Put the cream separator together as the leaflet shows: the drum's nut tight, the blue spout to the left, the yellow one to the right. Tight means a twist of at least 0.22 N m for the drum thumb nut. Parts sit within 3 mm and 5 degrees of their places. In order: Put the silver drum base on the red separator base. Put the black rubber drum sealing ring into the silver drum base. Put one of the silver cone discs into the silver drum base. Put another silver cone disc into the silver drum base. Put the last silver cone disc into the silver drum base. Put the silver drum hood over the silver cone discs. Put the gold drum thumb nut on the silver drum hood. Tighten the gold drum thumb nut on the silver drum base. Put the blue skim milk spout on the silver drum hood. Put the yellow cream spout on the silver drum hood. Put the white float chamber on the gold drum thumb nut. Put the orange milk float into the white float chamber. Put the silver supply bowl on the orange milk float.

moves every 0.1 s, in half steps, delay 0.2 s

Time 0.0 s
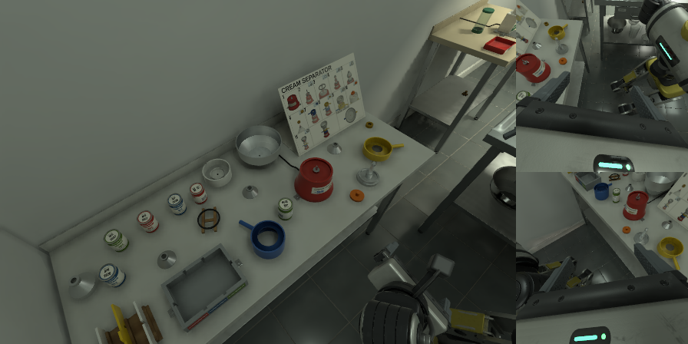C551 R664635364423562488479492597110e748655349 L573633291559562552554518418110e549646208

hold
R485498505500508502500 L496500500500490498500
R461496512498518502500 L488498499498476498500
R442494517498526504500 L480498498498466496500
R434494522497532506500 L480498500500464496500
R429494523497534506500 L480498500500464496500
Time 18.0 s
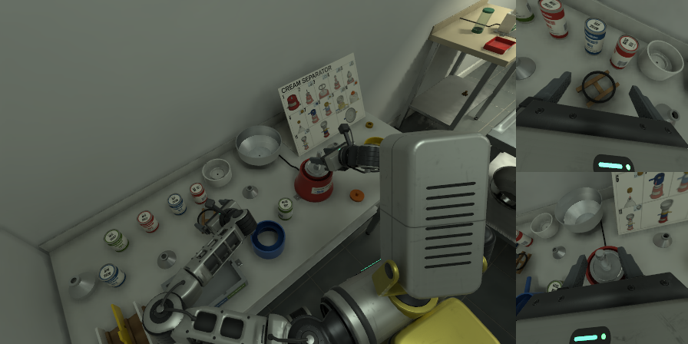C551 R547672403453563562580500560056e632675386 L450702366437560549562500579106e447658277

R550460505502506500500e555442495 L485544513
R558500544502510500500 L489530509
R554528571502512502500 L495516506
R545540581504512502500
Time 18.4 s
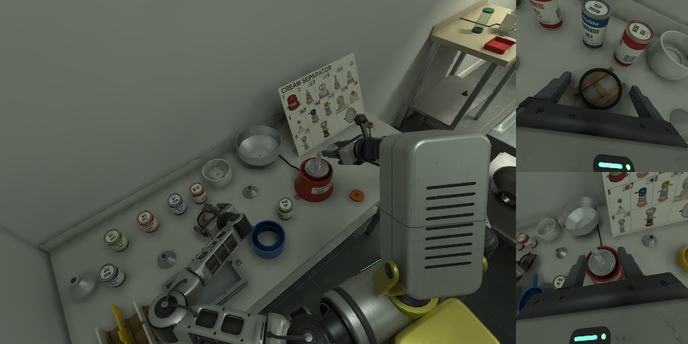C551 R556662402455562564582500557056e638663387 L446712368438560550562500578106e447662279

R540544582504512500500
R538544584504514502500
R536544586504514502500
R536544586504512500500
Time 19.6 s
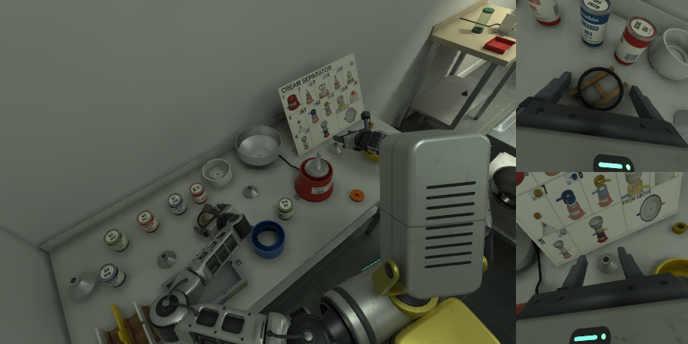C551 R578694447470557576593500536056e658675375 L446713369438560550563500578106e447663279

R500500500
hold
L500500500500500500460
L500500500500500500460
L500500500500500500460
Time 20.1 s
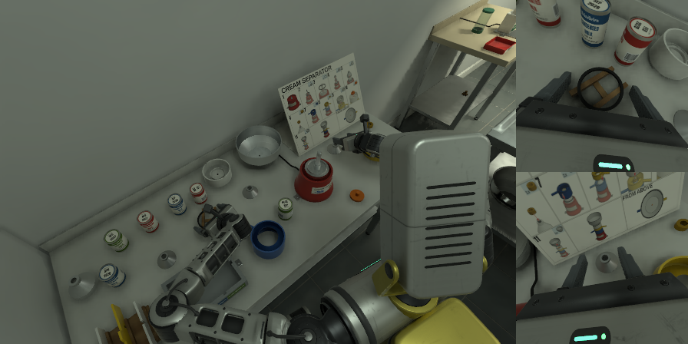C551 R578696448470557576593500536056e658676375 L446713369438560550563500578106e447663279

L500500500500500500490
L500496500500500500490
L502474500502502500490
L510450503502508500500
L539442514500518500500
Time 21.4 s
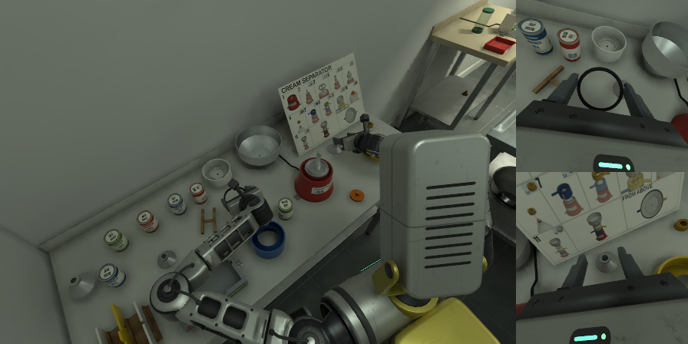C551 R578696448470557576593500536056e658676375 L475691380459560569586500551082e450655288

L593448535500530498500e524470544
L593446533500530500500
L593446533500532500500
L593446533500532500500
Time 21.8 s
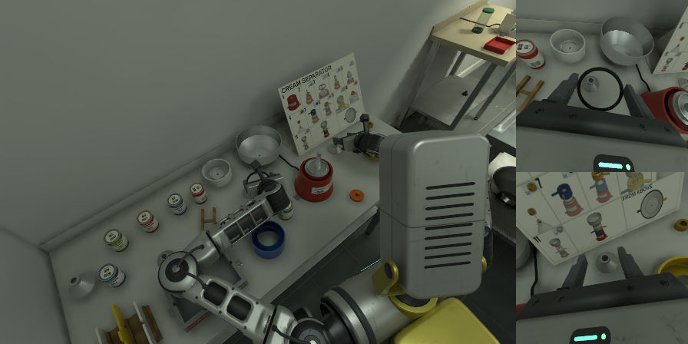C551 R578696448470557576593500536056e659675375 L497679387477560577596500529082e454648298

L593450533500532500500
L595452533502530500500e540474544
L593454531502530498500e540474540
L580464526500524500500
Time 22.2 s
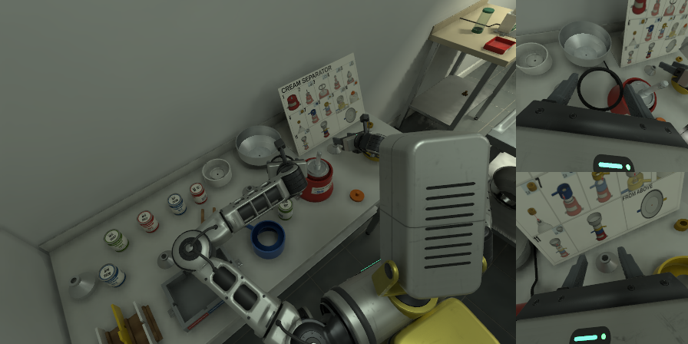C551 R578696447470557576593500536056e659675375 L518667395496561579600500505082e462642309

L564474522500516500500
L568484525502510500500
L572496527
L550514519500500500500
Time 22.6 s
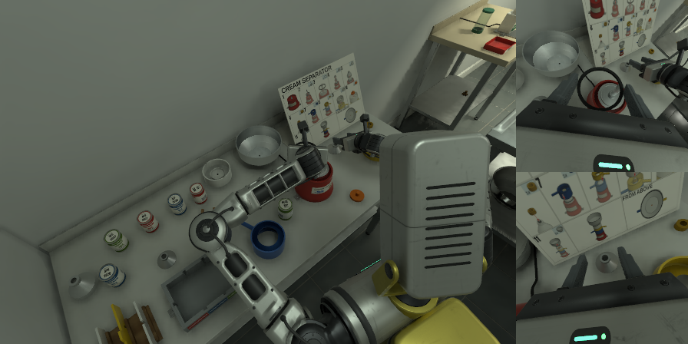C551 R578696448470557576593500536056e659675375 L536659401510560579599500487082e471638317

L523530508
L506522503
L502508500
hold
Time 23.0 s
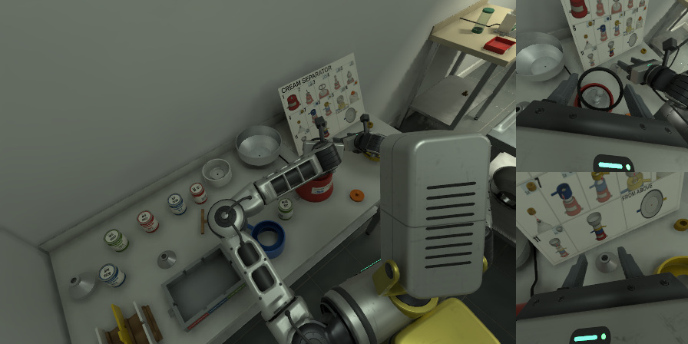C551 R578696448470557576593500536056e659675375 L547662405511560579599500485082e479638324

hold
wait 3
L500506498
L500514498
L500532500
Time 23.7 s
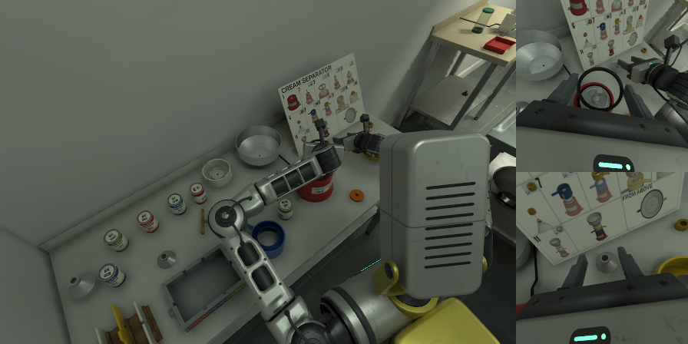C551 R578696448470557576593500536056e659675375 L547663405512560579599500485082e479639324

L500548500e496518502
L500558500
L500560500
L500558500
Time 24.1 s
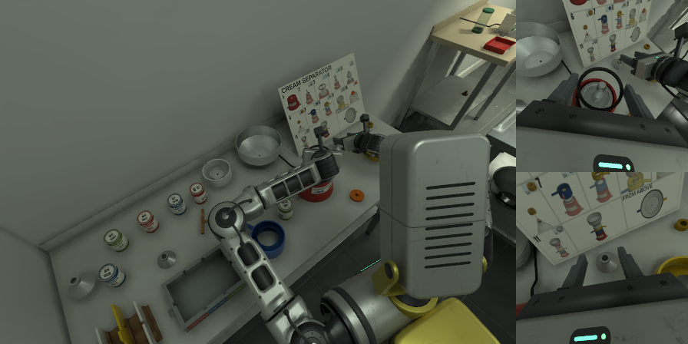C551 R578696448470557576593500536056e659675375 L547671405512560579599500485082e479642325

L500552500
L500540500
L500528500
L500516500
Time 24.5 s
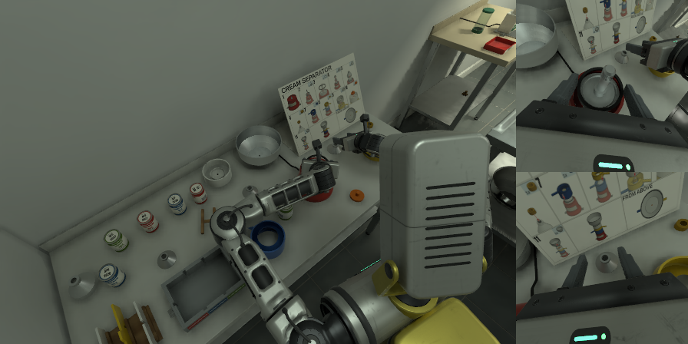C551 R578696448470557576593500536056e659675375 L547683405512560579599500485082e478649325

L500512498
L500508500
hold
hold
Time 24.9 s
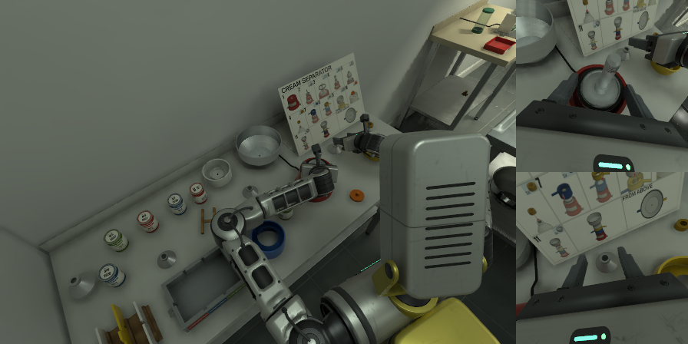C551 R578696448470557576593500536056e659675375 L547687405512560579599500485082e478652325

L500500500500500500518
hold
hold
L500500500
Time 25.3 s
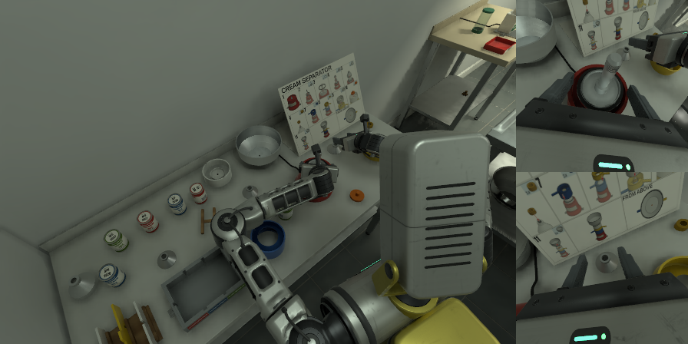C551 R578696447470557576593500536056e659675375 L547687405512560579599500485097e478652325

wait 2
R495520510 L498486482
R490542519 L491472463e481476484
R490554523 L470470453500496500500
R490554521500498500500 L450478453500492500500
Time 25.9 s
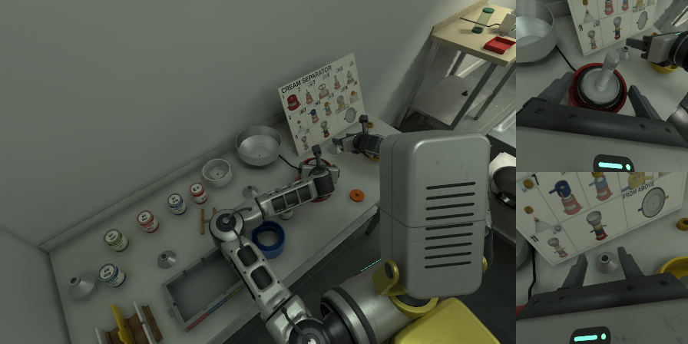C551 R577699449470557576593500536056e658676375 L547685402512560579599500485100e477651325

R492544517 L427496467502488500500
R495532514 L409514483502486500500
R497516508 L402524493500486500500e449514445
L402524497500486500500e453512443
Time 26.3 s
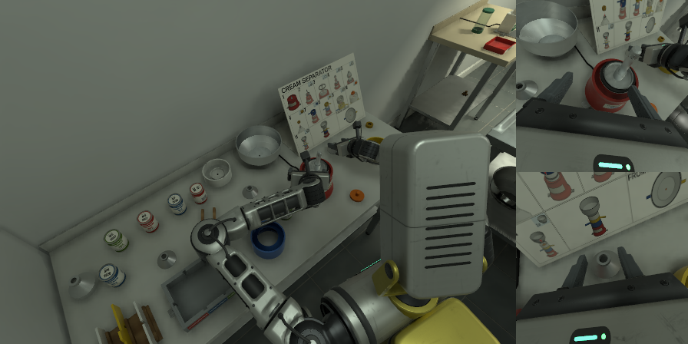C551 R575709453470557576593500537056e655681376 L534682394506559581600500492100e468649317

L404524497502486500500e459512444
R500500500 L404528497502486500500
L404526499502486500500
L406528499502486500500
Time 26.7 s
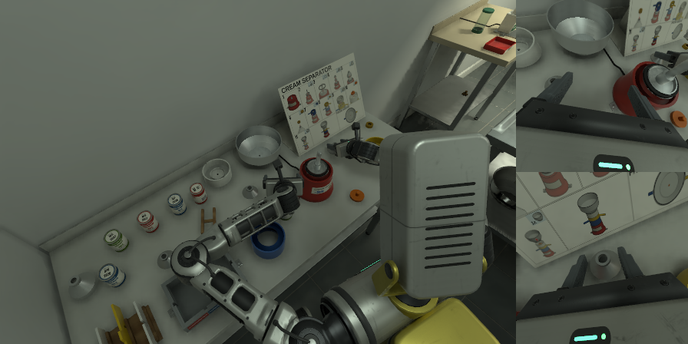C551 R575711454470557576593500537056e654682376 L514687393499558581600500501100e457652304

L416526500500490500500
L428522501500494500500e482502460
L442518501
L456512500
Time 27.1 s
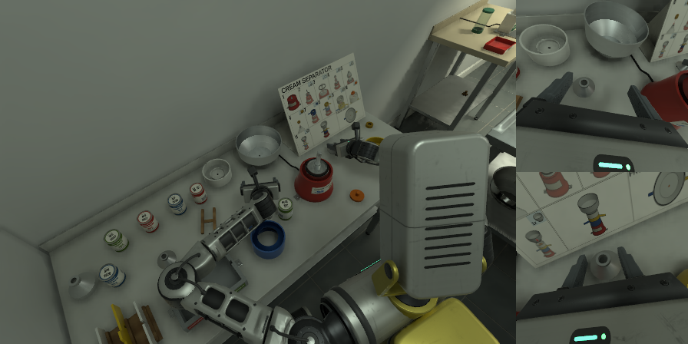C551 R575710454470557576593500537056e654682376 L492693393491558581599500511100e452656293

L476508500
hold
L500500500
hold
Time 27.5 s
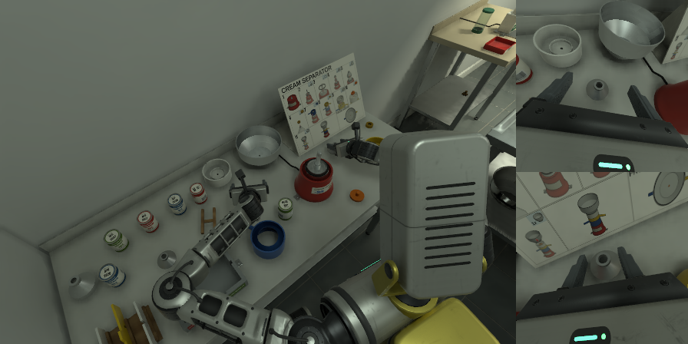C551 R575710454470557576593500537056e654682376 L484696393491557581599500512100e449657288

R500500500500500500460
R500500500500500500460
R500500500500500500460
R500500500500500500475
R500496500
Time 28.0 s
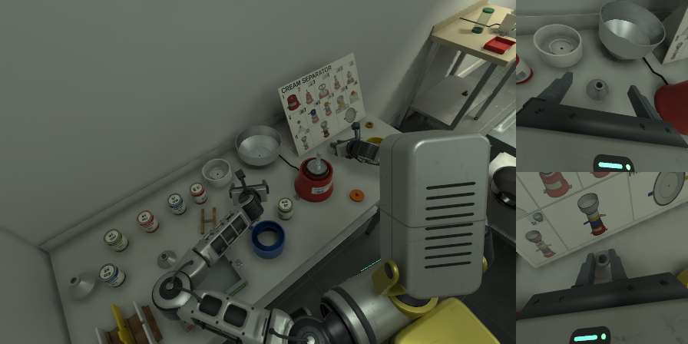C551 R575711454470557576593500537025e654682376 L484696393490557581599500512100e449657288

R500476500
R500452500500502502500
R498428496
R495412491
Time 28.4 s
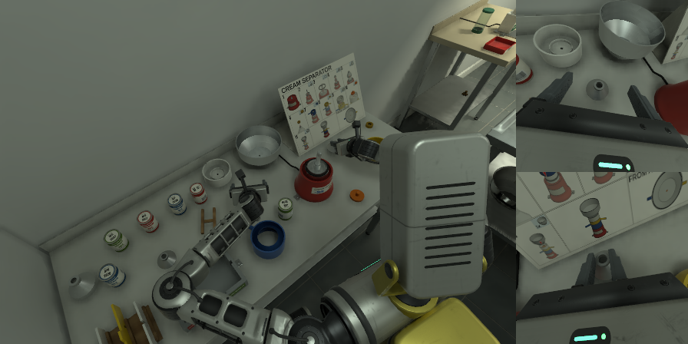C551 R575707454470557576593500537025e654681376 L484696393490557581599500512100e449657288

R491404485500498498500
R486406477500494498500
R479410468500488500500
R472416459500482502500e497466510
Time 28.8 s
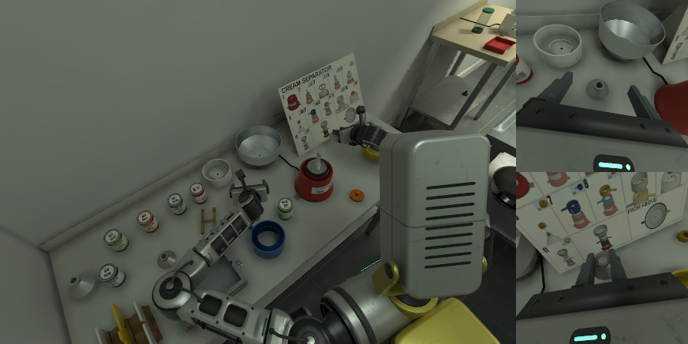C551 R574688451469557576593500538024e653675378 L484696393490557581599500512100e450657288

R467424449500480500500
R463432440500480500500
R458442434498480500500
R456452432498482500500
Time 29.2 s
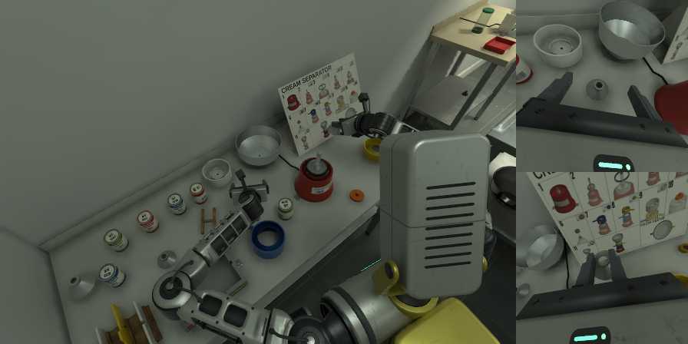C551 R567670441459557571587500549024e652668381 L484696393490557581599500512100e450657288

R458460432500488500500
R458468432500494500500
R457470428
R455472423
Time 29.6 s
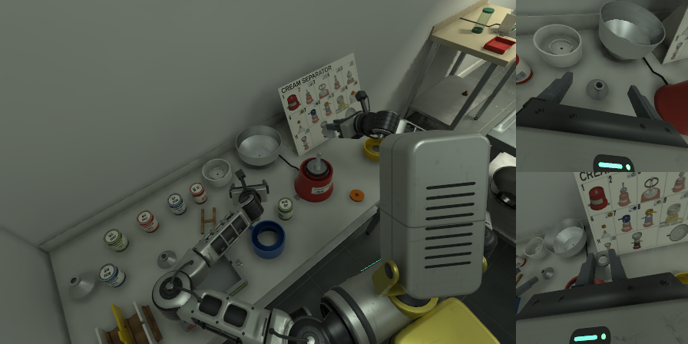C551 R558659426452557566581500559025e647665383 L484696393490557581599500512100e450657288

R457482426
R462494436
R474510457
R486520477
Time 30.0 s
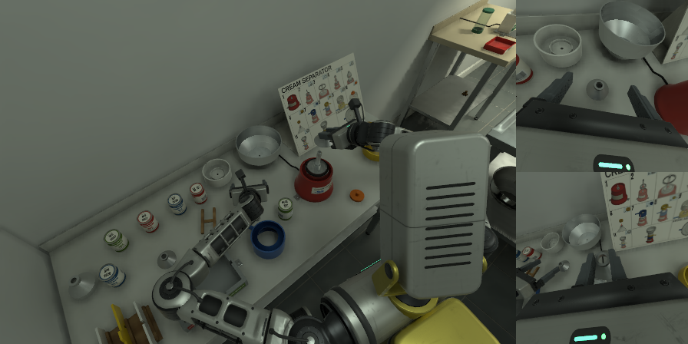C551 R548654410452558566581500559025e636661387 L484696393490557581599500512100e450657288

R495518491
hold
hold
hold
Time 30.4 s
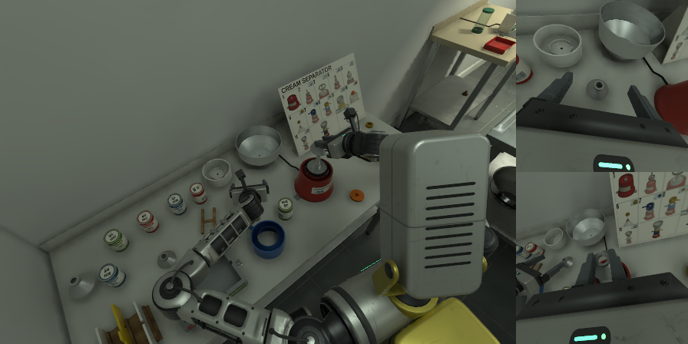C551 R546657405452558566581500559025e632662388 L484696393490557581599500512100e450657288

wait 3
R502506498
R502514496
R500528496
R500538498
R500538500
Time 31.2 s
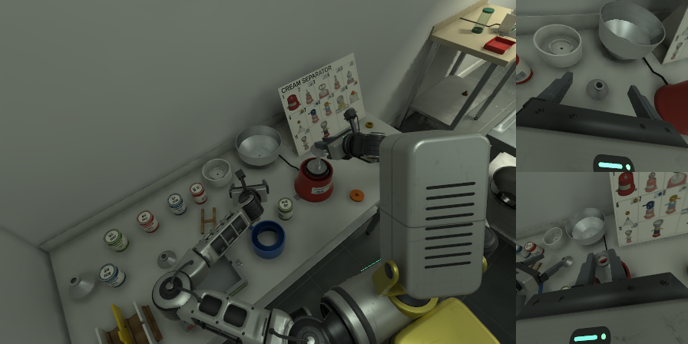C551 R546659405452558566581500559025e632663388 L484696393490557581599500512100e449657288

R500530500
R500530500
R500536500
R500546500e517518494
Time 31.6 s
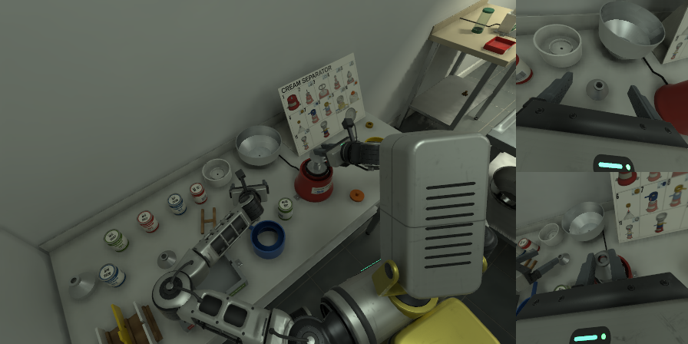C551 R546667404452558566581500559025e634667387 L484696393490557581599500512100e449657288

R500552500
R500546500
R500536500
R500518500
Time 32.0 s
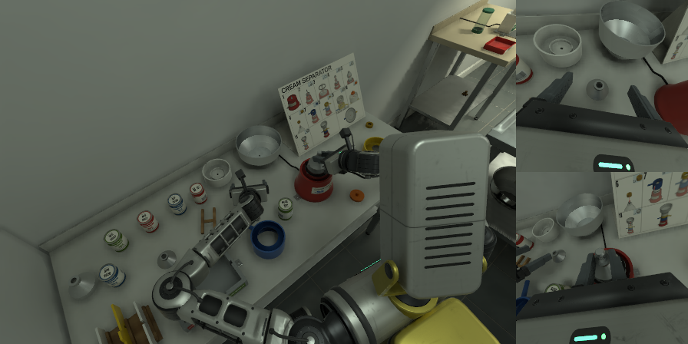C551 R546676404452558566581500559025e637671386 L484696393490557581599500512100e449657288

R500504500
hold
hold
R500500500500500500527
hold
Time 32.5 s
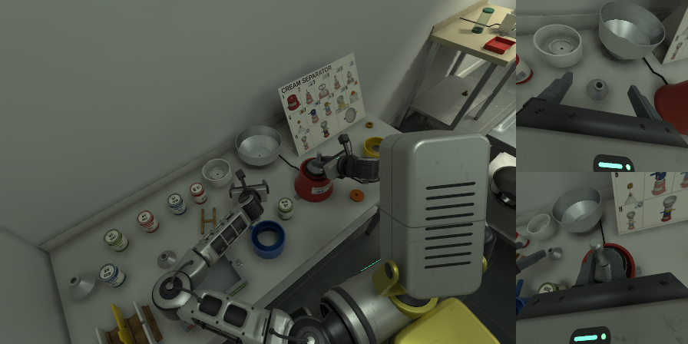C551 R546681405452558566581500559025e638674385 L484696393490557581599500512100e449657288

hold
hold
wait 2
R514486483 L499520512500500500460
R529472471500500500503 L498542522500500500460
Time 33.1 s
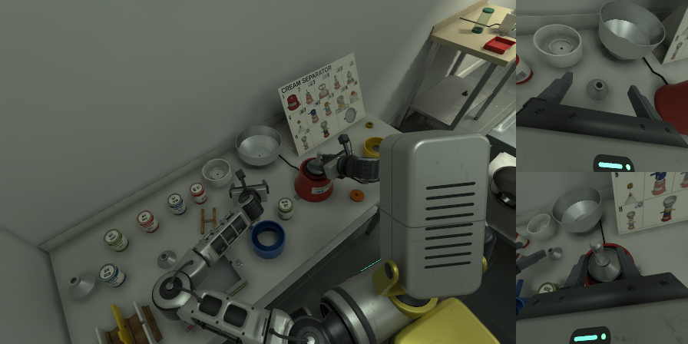C551 R546681405452558566581500559052e638674385 L484696393490557581599500512100e450657288

R547474486500502500500 L500552526500502500467
R563484512500504500500 L500552526
R568500541498506500500 L498542520
R570514565498506498500 L499530514
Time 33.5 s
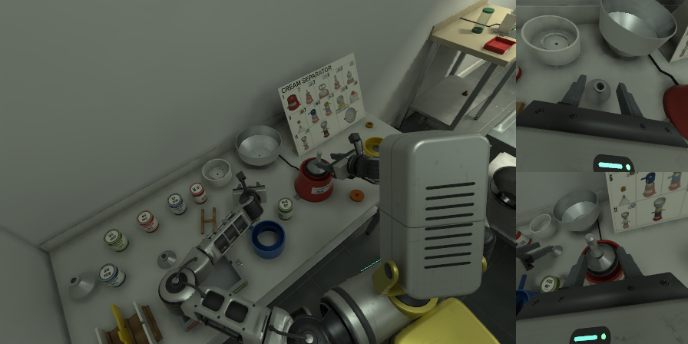C551 R552677401452557566581500559055e643671384 L484703397491558581599500511056e451661291

R569520575498506498500 L499516508
R567522577498506500500
R565524576500506500500e558480459
R567524579500508500500
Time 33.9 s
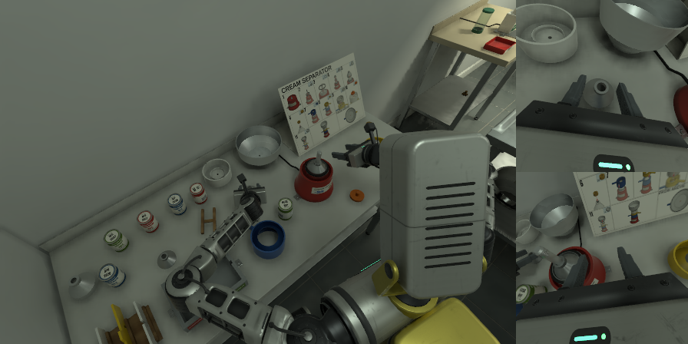C551 R569679415456559568584500555055e660669376 L484710400491557581599500511056e452665294

R567522579498508498500
R565524576498506498500
R563524578500506500500
R563524578498508500500
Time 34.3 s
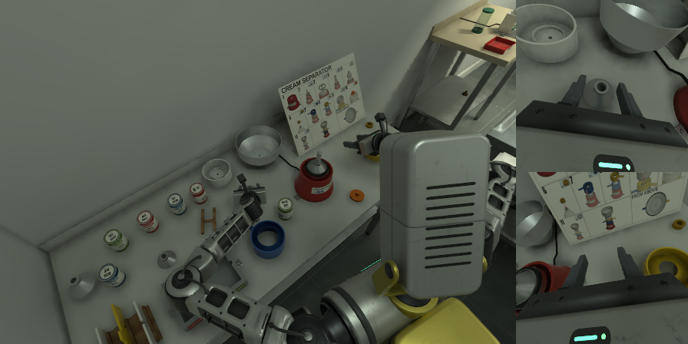C551 R584685433460560569587500550055e671666368 L484710400491557581599500511056e452665294

R565524578498508498500
R563524578500506498500
R563526578500506500500
R563526578498508500500
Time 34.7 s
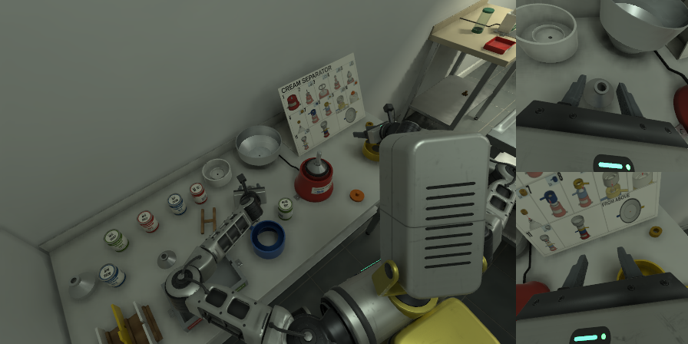C551 R598690451464561571589500546055e673665366 L484710400491557581599500511056e452665294

R563524578498508500500
R561524576500506500500
R557524572500506498500
R552520567498506498500
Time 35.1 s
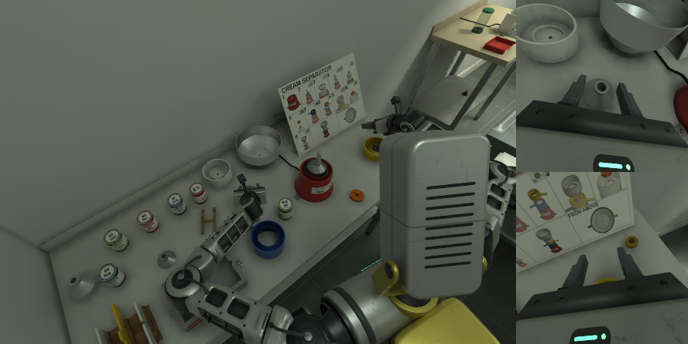C551 R612696468467562571591501541055e670667368 L484710400491557581599500511056e452665294

R541516554498506500500
R528512539500504500500
R514506519
R503500506
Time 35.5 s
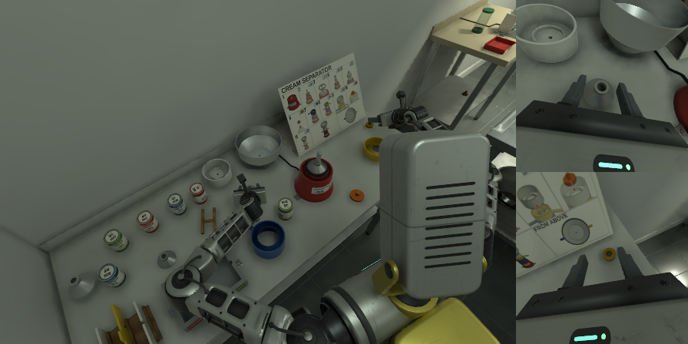C551 R623700481470563572593501538055e663670373 L484710400491557581599500511056e452665294

hold
hold
L500500500500500500460
L500500500500500500460
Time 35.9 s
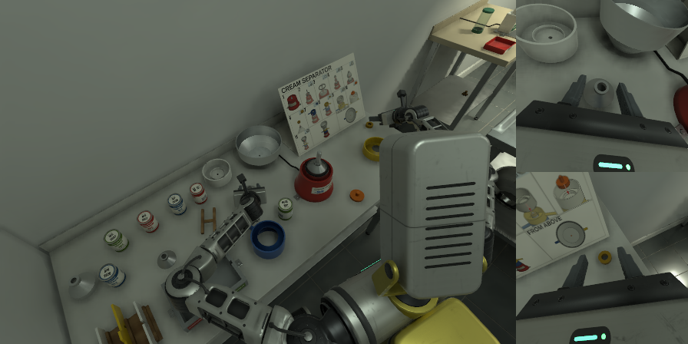C551 R624701483471563572593500537055e661671375 L484710400491557581599500511056e452665294

L500500500500500500460
L500500500500500500490
L500496500500500500490
L502476500500498500490e498478502
